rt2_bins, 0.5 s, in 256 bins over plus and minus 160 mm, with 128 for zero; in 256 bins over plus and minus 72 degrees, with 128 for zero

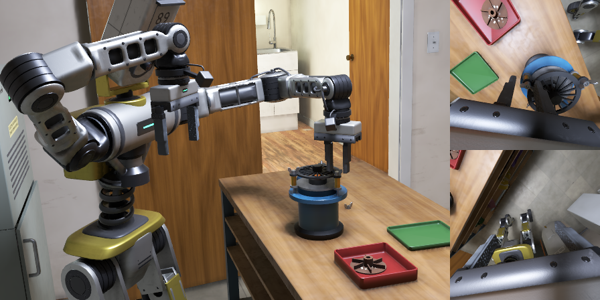R 296 -171 1223, 0 0 -100, 0 -100 0, 110. L 506 251 1062, 0 0 -100, -99 14 0, 34. Base. Camera 910 -1141 1497, -45 86 -25, 89 45 -6

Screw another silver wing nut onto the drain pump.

0 128 128 128 128 128 128 0 146 146 128 128 128 128 175 128 128 128
